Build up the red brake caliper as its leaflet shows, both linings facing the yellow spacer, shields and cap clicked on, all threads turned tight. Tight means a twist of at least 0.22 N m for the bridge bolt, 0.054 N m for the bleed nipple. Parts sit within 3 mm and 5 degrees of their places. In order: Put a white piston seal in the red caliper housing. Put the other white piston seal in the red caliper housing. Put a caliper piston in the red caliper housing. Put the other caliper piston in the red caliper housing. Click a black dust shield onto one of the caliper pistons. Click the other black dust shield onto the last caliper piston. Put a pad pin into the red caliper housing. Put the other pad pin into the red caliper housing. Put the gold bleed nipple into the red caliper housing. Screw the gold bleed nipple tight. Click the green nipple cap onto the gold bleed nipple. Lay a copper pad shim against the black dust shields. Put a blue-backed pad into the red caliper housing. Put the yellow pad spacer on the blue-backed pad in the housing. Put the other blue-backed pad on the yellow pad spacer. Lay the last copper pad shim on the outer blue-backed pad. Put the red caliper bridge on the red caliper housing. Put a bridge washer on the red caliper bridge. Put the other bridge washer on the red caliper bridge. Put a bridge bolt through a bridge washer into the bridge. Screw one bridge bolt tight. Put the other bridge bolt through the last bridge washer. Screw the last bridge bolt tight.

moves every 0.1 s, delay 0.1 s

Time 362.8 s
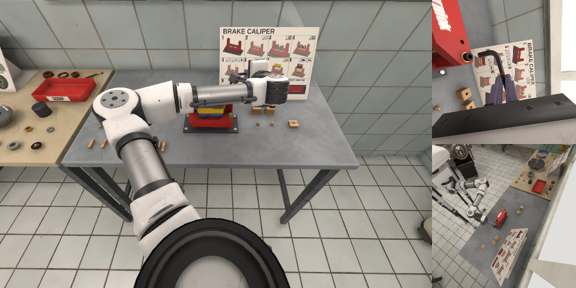C552 R528593404485536592494407536008e451568324 E497552

R500510498500505499500
R501518497500510499500
R500517498
R500509500500504500500
R502504501
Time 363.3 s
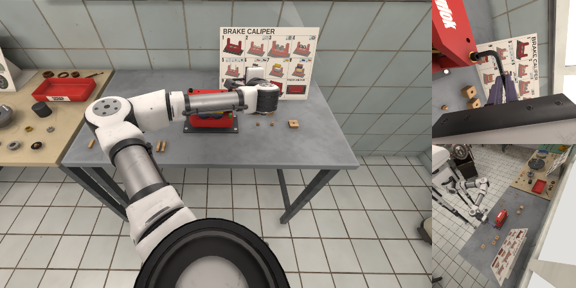C552 R529598404493536593496407536008e447571321 E497552

R501503501
R500502501500501500500
R500501501501502500500
R500501500506502500500
R500501498511502500500e495506497
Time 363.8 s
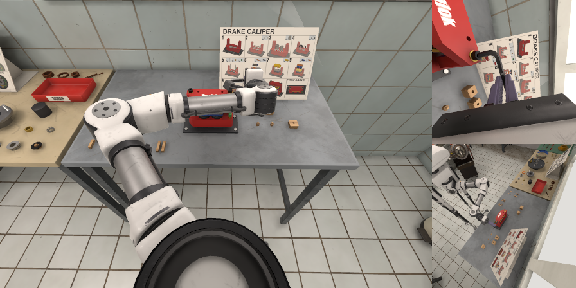C552 R529599404496535594497406535008e446572321 E497552

R500501496514503500500
R501500495514504500500
R501501494512504500500
R501502495509504499500
R500503495506505499500
